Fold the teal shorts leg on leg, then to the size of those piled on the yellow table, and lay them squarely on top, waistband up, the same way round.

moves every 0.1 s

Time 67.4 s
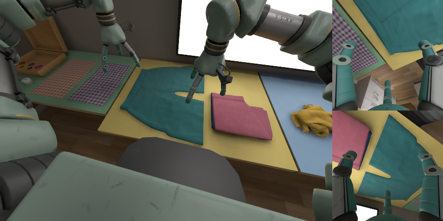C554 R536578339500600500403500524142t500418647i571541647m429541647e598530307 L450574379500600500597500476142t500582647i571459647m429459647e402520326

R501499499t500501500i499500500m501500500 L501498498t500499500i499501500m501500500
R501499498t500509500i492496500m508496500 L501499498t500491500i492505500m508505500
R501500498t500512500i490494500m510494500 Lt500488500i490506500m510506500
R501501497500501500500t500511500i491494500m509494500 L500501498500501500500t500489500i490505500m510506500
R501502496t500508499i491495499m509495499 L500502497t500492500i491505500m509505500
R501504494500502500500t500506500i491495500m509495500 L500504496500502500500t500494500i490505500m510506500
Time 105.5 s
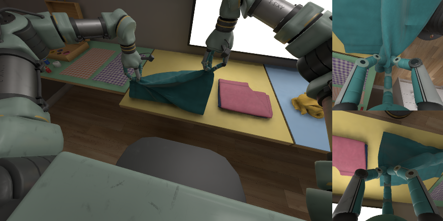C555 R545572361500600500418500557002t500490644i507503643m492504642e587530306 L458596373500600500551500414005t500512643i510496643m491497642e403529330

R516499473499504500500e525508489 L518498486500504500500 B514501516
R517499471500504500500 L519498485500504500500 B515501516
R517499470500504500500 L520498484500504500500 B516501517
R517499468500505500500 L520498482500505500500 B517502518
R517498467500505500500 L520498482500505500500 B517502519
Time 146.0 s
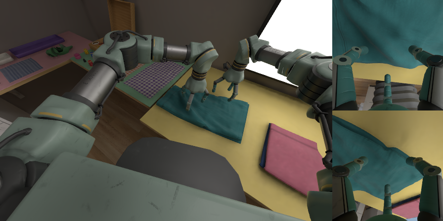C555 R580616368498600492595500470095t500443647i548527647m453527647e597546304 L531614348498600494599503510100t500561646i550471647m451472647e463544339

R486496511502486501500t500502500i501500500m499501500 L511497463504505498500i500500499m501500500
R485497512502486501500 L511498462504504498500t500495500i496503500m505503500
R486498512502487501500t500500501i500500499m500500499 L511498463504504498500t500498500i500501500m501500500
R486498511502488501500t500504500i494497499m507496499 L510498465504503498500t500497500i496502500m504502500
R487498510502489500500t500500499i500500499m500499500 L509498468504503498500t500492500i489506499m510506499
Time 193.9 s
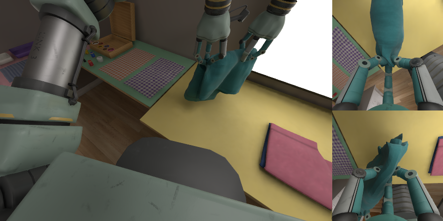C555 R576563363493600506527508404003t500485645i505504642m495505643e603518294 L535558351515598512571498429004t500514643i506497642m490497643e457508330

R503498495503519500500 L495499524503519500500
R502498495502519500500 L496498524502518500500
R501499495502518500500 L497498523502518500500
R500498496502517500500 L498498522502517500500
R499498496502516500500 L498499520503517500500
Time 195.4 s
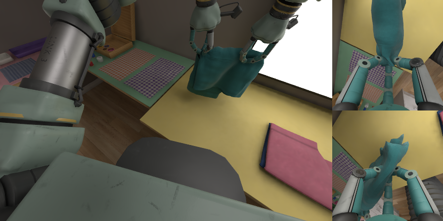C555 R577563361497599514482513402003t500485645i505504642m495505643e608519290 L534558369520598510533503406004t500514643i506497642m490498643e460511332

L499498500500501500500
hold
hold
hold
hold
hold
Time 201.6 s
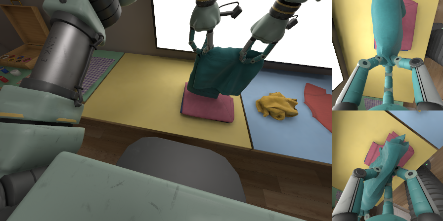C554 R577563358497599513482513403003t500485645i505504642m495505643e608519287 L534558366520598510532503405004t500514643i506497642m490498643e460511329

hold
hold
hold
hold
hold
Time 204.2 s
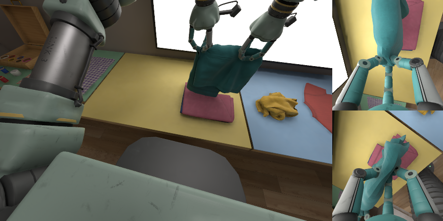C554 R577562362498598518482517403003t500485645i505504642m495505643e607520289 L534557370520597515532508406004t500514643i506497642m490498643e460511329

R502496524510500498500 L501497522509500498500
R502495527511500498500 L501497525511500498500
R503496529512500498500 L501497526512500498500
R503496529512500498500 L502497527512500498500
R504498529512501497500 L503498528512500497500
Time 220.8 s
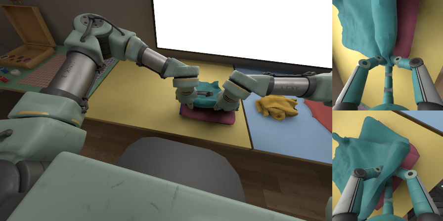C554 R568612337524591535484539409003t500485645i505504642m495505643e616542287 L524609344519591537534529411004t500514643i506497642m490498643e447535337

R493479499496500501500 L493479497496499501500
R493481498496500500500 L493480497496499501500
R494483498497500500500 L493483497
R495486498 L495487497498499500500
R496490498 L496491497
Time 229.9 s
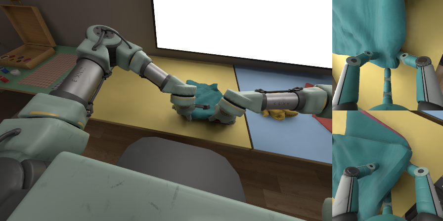C554 R567622329525590536483541410045t500470647i526515647m473515647e616550288 L523621336519591537533530411046t500531647i527485647m473484647e451542338

R496490495 L498491496
R494484492 L496487493
R492478489 L494481490
R492472489 L491476489
R494468490499500502500 L489472490499499499500
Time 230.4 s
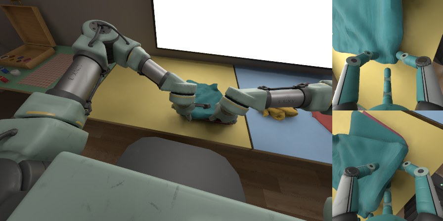C554 R565617326525590536483541410045t500470647i526515647m474515647e616546288 L522616334519591537533530411046t500531647i527485647m473484647e450538338

R498468494498502505500 L488471494497497499500
R504469497496503508500 L486472498495494500500
R510470501495504510500 L486472502492492500500
R516471503494505511500 L483474504491491500500e474493498
R521472505494505512500 L480474506490490500500
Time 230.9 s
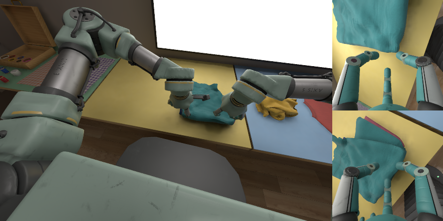C554 R567605325518593531476535409045t500470647i526515647m474515647e621541282 L517606333517593532540524411046t500531647i527485647m473484647e443532337

R527474506494505512500 L477476508490490500500
R532476509494504511500 L474477510489489500500
R539477511494504511500 L471478512489489500500
R544479515494504511500 L469479514489489500500
R547482517495505511500 L469481516490490500500
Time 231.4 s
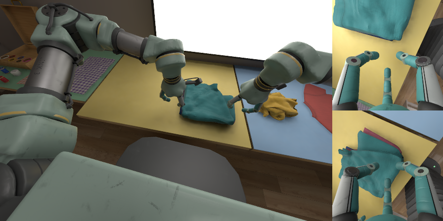C554 R579597329505597522466522409045t500470647i526515647m474515647e629539270 L507597337514597521552511415046t500531647i527485647m473484647e430529335

R545486517496504510500 L471484516491491500500
R538489515497503508500 L476488514493493500500
R529492511497502505500 L482492510495495500500
R518495508 L488495506497497500500
R510497504499501501500
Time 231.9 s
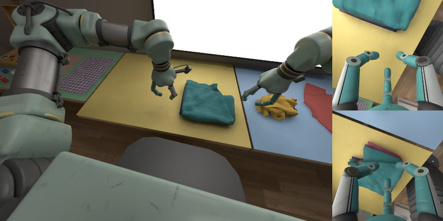C554 R593593335495598517461514409045t500470647i526515647m474515647e632540265 L498593342512598513560503420046t500531647i527485647m473484647e421529333

hold
hold
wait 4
L500499500
hold
hold
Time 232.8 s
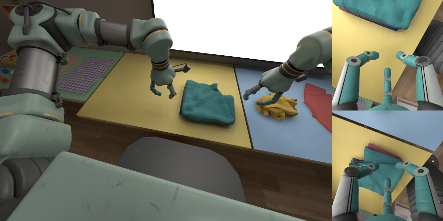C554 R594593335495598517460513409045t500470647i526515647m474515647e633540265 L498593342512598513560503420046t500531647i527485647m473484647e421528332

hold
R498499498t500497500i503502500m497501500 L500499498t500502500i502499500m498499500
R497499498t500488500i510506500m490506500 L501499498t500511500i510495500m490495500
R496499496t500481500i517510500m483510500 L504500497500499501500t500519500i517490500m483491500
R494500495499499500500t500476500i522512500m478513500 L507500497499499501500t500525500i522487500m478488500
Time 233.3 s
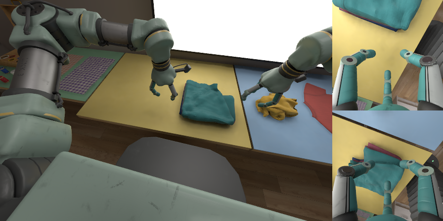C554 R593593335495598517460513409072t500455647i538522647m462522647e633540265 L499593342512598513560503420072t500545647i538478647m462478647e421528333

R492501493499498499500t500474500i524514500m476514500 L510501496499498501500t500526500i524486500m476486500
R489502492498498499500t500480500i518511499m482510499 L512502495498498501500t500525499i523487499m477487499
R487503490498497499500e497497505 L515503494498497501500t500515499i515491499
R485503489498497499500 L518504493498497501500t500508499m492495499
R483504487498496499500m498501500 L521505492498497501500
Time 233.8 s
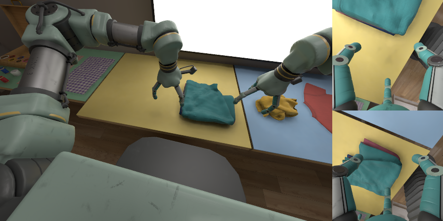C554 R589595332496599514464512408120t500432647i559534647m441534646e632539265 L504595340510599511563502422130t500573647i563463646m436464647e428529334

R482506486497496499500i501500500 L523506491498496502500
R481507486497496499500 L523507491498496502500t500501500i501500500
R482508486496496499500 L523508491498496502500
R482509487497496499500 L522509492497496502500
R483509487497496499500 L521510492497496502500
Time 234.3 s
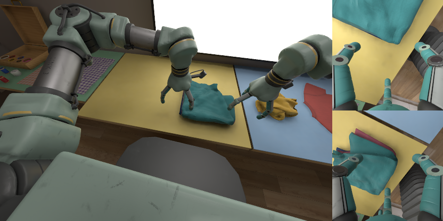C554 R583598327497599510469508405122t500431647i560534647m440534647e631540267 L513598338506599508567502425132t500574647i564463646m436463647e438530336

R483510488497496498500 L519511492497496502500
R484511489497496498500 L518511492498496502500
R485511490496496498500 L517511493498495502500
R486512491497495499500 L516512494498495502500
R487512492497495499500 L514512495497495502500
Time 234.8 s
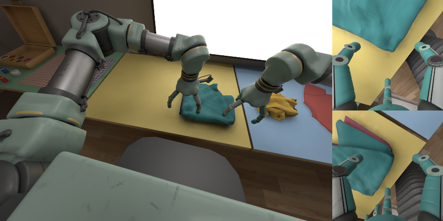C554 R578603323498600506474505404122t500431647i560534647m440534647e629541270 L520603335503600505571501430132t500574647i564463646m436463647e448533337

R488512494497495499500 L513513495497496502500
R489512495497496499500 L511513495497496501500
R490513497497496499500 L510513496498496501500
R491513498497496499500 L508513497498496501500
R492514499497497499500 L507514497498497501500
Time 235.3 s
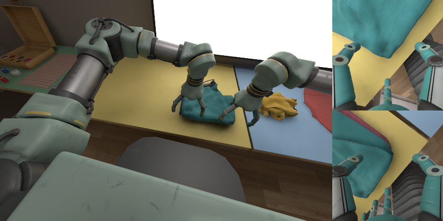C554 R574608321499600501480501402122t500431647i560534647m440534647e627543274 L525608334501600501575500434132t500574647i564463646m436463647e454537338

R493514499498498499500 L506514498
R493516500 L505515497499499501500
R494517500 L505517498
R494517500 L504518498
R495517500 L503518498
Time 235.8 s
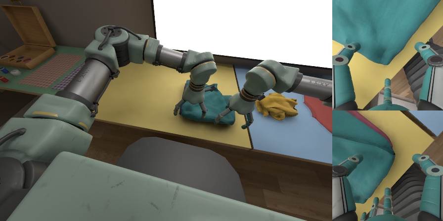C554 R572615321500600500481500402122t500431647i560534647m440534647e626547276 L527615333499600500576500435132t500574647i564463646m436463647e458542338

R495516500 L502517498
R496514500 L501515498
R496513500 L501512499
R498510500 L500510499
R498508499 L500508499
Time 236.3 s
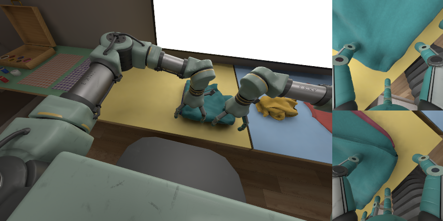C554 R571620322500600500481500402122t500431647i560534647m440534647e625550278 L528620333499600500576500435132t500574647i564463646m436463647e460546338

R499506499 L499506499
hold
hold
L499500499
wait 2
R498500499 L499500499
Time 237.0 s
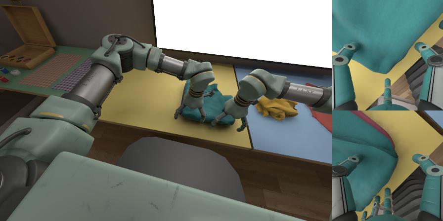C554 R571622322500600500481500402122t500431647i560534647m440534647e625552278 L528622333499600500576500435132t500574647i564463646m436463647e460547338

R498501499 L499501499
R498502498 L498502499
R499502498 L498502498
R499501498 L498501497
R499500497 L498500496
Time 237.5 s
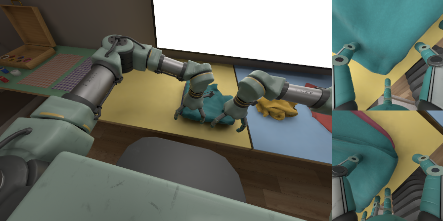C554 R571623321500600500481500402122t500431647i560534647m440534647e625552278 L528623333499600500576500435132t500574647i564463646m436463647e460547338

R498500495 L498500494
R498499493 L498499493
R498499492 L497499491i499500501
R498499492 L497499491
R498499492 L497499490i498501501
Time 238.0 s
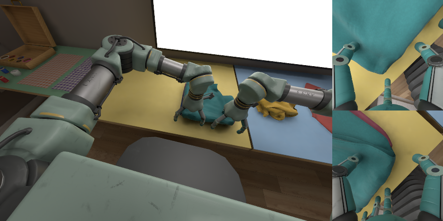C554 R570623319500600500481500402122t500431647i560534647m440534647e625552277 L527623330499600500576500435133t500574647i565462647m436463647e460548338

R497499492 L497499491
R497499493t500501500 L498499492
L498499493
R498499496 Li498501500
hold
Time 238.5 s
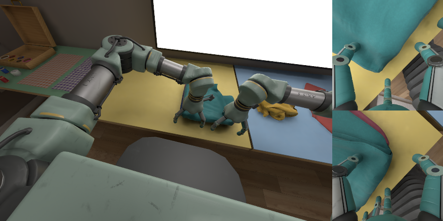C554 R570623318500600500481500402122t500431647i560534647m440534647e626553276 L527623328499600500576500435132t500574647i564463647m436463647e460548338

Rt500501500 Li498501500
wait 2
R499498501 L499498501
R500497503 L499498503i500501500
R500497506 L500497506
R501496508 L500497509
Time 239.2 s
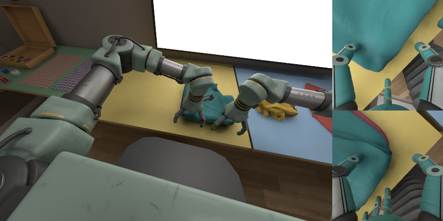C554 R570623318500600500481500402121t500432647i560534647m440534647e626552276 L527623328499600500576500435131t500574647i563464647m436463647e460548338

R501496509 L500496510
R501497509 L500497510i501499500
R500497508 L500497509
R500498506 L499499507
R500501505t500499500 L499501505
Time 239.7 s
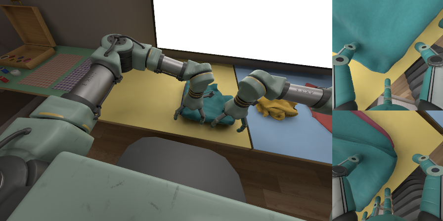C554 R571622321500600500481500402121t500432647i560534647m440534647e625552278 L527622332499600500576500435131t500574647i564463647m436463647e459547338

R500503503 L498503504
R500505502 L498505503
R499504501 L497504502
R499503500 L498503500
hold
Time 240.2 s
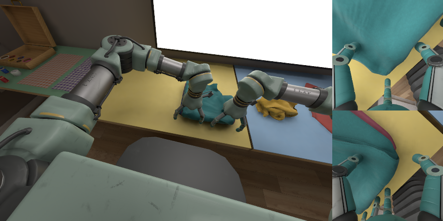C554 R571624323500600500481500402121t500432647i560534647m440534647e624553278 L527624334500600500576500435131t500574647i564464647m436463647e459548338

hold
Li500499500
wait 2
R499500498 L498500499
R499501497 L498501498i500498500
R499501496 L498501497
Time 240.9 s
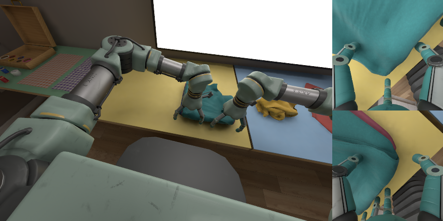C554 R571624322500600500481500402122t500432647i560534647m440534647e624553278 L527624333500600500576501434132t500574647i564463647m436463647e459548338

R498501496 L498501496
R498500495 L498500494
R498499494 L497500492
R498499493 L497500491i499500500
R498499492 L497499490
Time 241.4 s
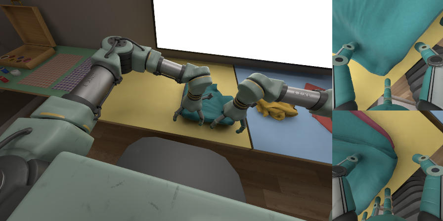C554 R571625321500600501481501402123t500430646i560534647m440534647e625553277 L527625331500600500576501435133t500574647i566461646m436463647e459548338

R498499492 L497499490i497501501
R498499492t500502500 L497499490
R498499493t500503501 L497499492i496502501
L498499493i496503501
hold
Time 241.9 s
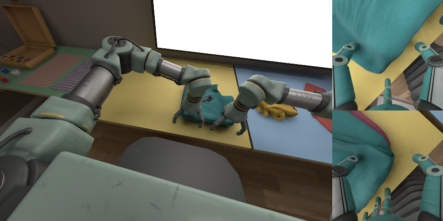C554 R570625318500600500481500402123t500430647i560534647m440534647e626554276 L526625328500600500576501435133t500574647i565462646m436463647e459548338

Rt500503500 Li496503501
Rt500503500
Rt500503500
Li497503502
hold
Rt500503501
hold
hold
Rt500502500
hold
Li497502500
Rt500501500
Li498502500
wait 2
R499500498 L499500499
L499501498
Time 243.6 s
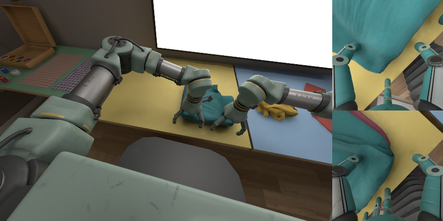C554 R570625318500600500481500402121t500432646i560534647m440534647e626554276 L526625328500600500576501435131t500574647i563464647m436463647e459548338

R498501497t500501501 Li499501501
L498501497
R498500496 L498500496
R499499495 L497500494
R499499494 L497500492
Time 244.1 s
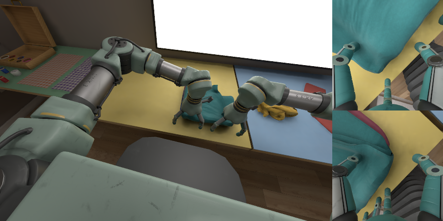C554 R570625317500600501481501402122t500430647i560534647m440534647e626554276 L526625327500600500576501435133t500574647i565462646m436463647e459549338

R498499493t500503500 L497500491i497502501
R498499492 L497499490
R498500491 L497499490i496503501
R498500491t500503500 L497499490i495503501
R498499491 L497499490e500505500
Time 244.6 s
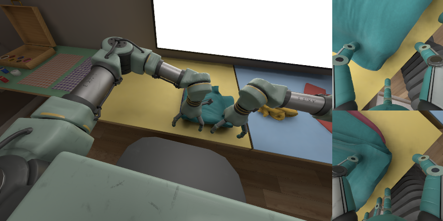C554 R570625314500600501481501402122t500431646i560534647m440534647e627554275 L525625324500600501576501435132t500574647i565463646m436463647e459549338

R498499492 L497500490e498506500
R498499493t500503501 L497500490
R499499494 L497499492i496502501
R499499495 L498499493i495502501
R499499496
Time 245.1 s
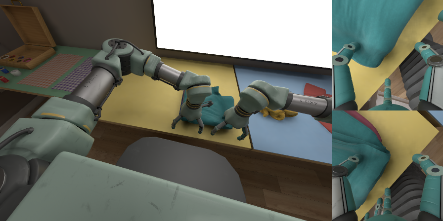C554 R570625312500600500481500402121t500432647i560534647m440534647e627554274 L524625321500600500576501435132t500574647i564463646m436463647e459550338

hold
Rt500501500
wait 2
Li497502502
Rt500501500
R499497499 L499498499
R499495499t500499500i501500500m499501500 L499496499t500501500i498502501m499499500
R499490500 L499492499
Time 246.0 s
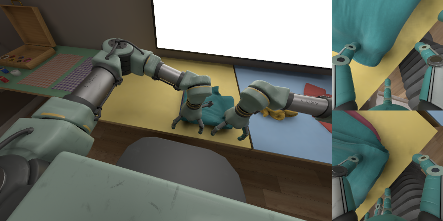C554 R570625312500600500481500402122t500431647i560534647m440535647e628554274 L525625320500600500576501435132t500574647i564463647m435463647e459550338

R500487500t500498500i502501500m498501500 L499489500t500502500i499501501m499499500
R502488501 L499488501t500501500
R505491502t500497500i502502500m498501500 L499490504t500502500i501499500m498499500
R510494505 L500494508t500501500i502499499
R514496508t500497500i503502500m498501500 L500497513t500502500i504498499m498499500
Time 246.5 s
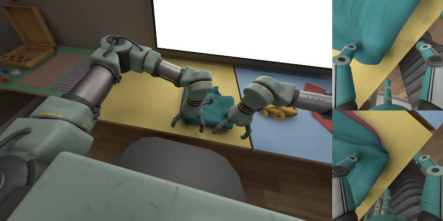C554 R572621313500600500481500402129t500428647i562536647m438536647e628552273 L525622322499600500576500435136t500577647i564463647m433461646e458548338

R516498510t500498500i502501500m498501500 L501498516
R515499511t500498500m498501500 L500499517
R512501509 L500501513i501499500
R508503507 L499503509
R504507504 L499507505
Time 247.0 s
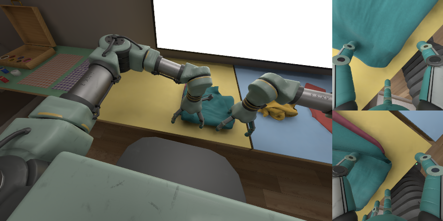C554 R577622317500600500481500402133t500425646i564537647m435537647e629551271 L525622327499600500576500435140t500578647i568461647m432461646e458547338

R502510502 L499510503
R500511501 L499510501
R499508500 L499507500
R499505499 L499504499
R499502497 L498501497
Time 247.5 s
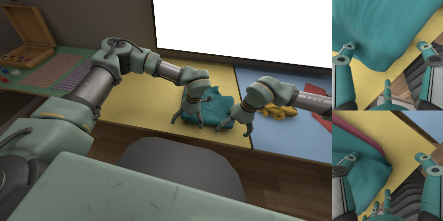C554 R577625318500600500481500402133t500425646i564537647m435537647e629554271 L525625328500600500576500435140t500578647i568461647m432461646e458549338

R498501495 L498501495
R498500494 L497500493
R497500492 L497500491i499500500
R497499491t500502501 L497499490
R497499490 L497499489
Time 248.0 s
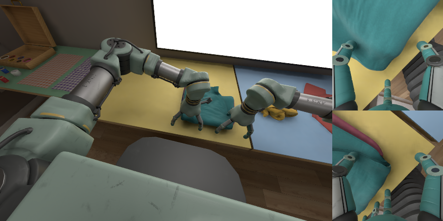C554 R577626315500600501481501402135t500423646i564537647m435537647e630554270 L524626325500600501576501435142t500578647i570459646m432461646e458550338

R497499490 L497499489i496502501
R497499490t500504501 L497499489
R497499491 L497499489i496503501
R497499491t500504501 L497500489i496503501
R498499492t500504501 L497500490i496503502
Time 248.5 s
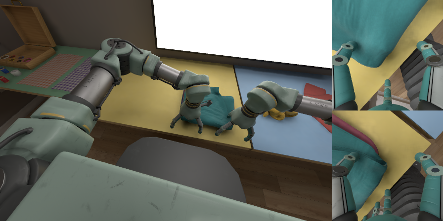C554 R576626312500600501481501402134t500424647i564537647m435537647e631554269 L524626322500600500576501435141t500578647i568461646m432461646e458550338

R498499493t500504501 L497500492i496502502
L498499494
R498499496t500504501 L498499496
Li495503502
hold
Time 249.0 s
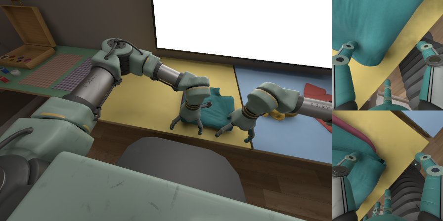C554 R576626311500600500481500402133t500426647i564537647m435537647e631554268 L523626320500600500576501435141t500578647i568461646m432461646e458550338

Rt500503500 Li495503502
hold
Rt500502500
Li495502502
hold
Rm501500500
L499499499500500500500
R499498500501500500500i499499501m502499501 L499499499501500499500t500499500i497501501m502501501
R498498500502500499500t500505501i493496502m506496502 L500498499502500499500t500494501i493504502m508505502
R498497501503500499500t500504500i496498500m503498500 L501498500503500499500t500495500i496502500m504502500
R498496501505500499500t500507502i491495502m509495502 L501497500504500499500t500493502i490506503m509505503
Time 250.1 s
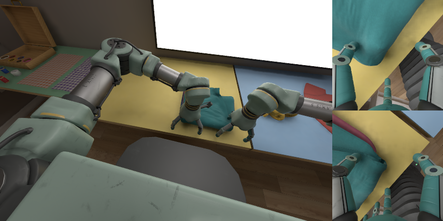C554 R576625311500600502481502402126t500428647i561535648m439535648e631554268 L523625320500600502576501435134t500575647i566462647m436463648e458550338

R497496502506500499500t500499500i502501499m498501499 L502497501505500499500t500502499i501500499m498499499
R497497502507500499500t500502500i499499499m501499499 L502498501506500499500t500499499i498502499m501501499
R496498503507499498500t500502499m500500498 L502498501507500498500t500499499
R496499503507500498500t500504499i498499499m502499499e500499501 L502499502508500498500t500496500i497502500m502501499
R496499503508500498500t500504500i497498500m503498500 L502500502508500498500t500496500i496502500m503502500
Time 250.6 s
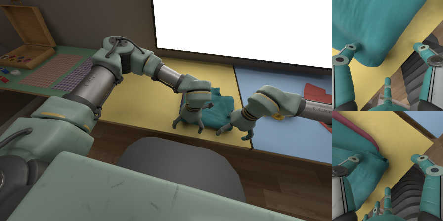C554 R575625312502599510481510402117t500433647i557533647m442533647e631554268 L525625321502599510576505435125t500571647i562464647m440465647e460548338

R496500503508500498500t500504500i496498500m504498500 L502500502508500498500t500496500i496502500m504502500
R496500503508500498500t500509500i496498500m504498500 L503501501508500498500t500491500i491505500m504502500
R496501503508500498500t500503500i496498500m504498500 L503501501508500498500t500492500i496502500m503502500
R495502503508500498500t500507500i496498500m504497500 L503502501508500499500t500492500i492505500m508505500
R495503503508500499500t500505500i496498500m504497500 L502503502508500499500t500494500i496502500m504502500
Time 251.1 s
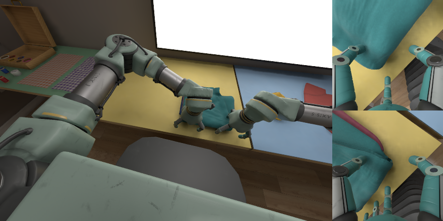C554 R574625314504598521482521404104t500440647i552530647m448530647e631555268 L526626322504598521576510436108t500560647i554469647m445468647e463547337

R495504503508500499500t500507500i496498500m504497500 L502503502508500499500t500494500i496503500m504502500
R495504502507500499500t500500499i496498500m505498500 L502504502507500498500i496503500m504502500
R496503502506500499500t500499500i496498500m505498500 L502503501506500498500t500501500i496503500
R496502501504500499500t500501500i496498500 L501502500504500499500t500501500i496502500m504502500
R497501501503500499500 L500501500t500499500m503502500
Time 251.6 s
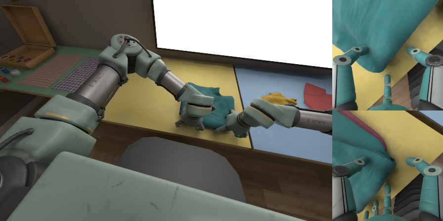C554 R573627315505596529482530406093t500444646i547527647m454527647e631557268 L527627323506596529576515437095t500556647i548473647m452472647e466547337

Rt500504500m501499500 L500501500502500500500t500497500
Rt500505500i492495499m509495499 L499500500t500494500i491505500m508505500
Rt500499500i500499500m500499500 Lt500501500i499501500m500501500
Rt500499500 Lt500501500m499500500
Rt500499500 Lt500501500i503498500
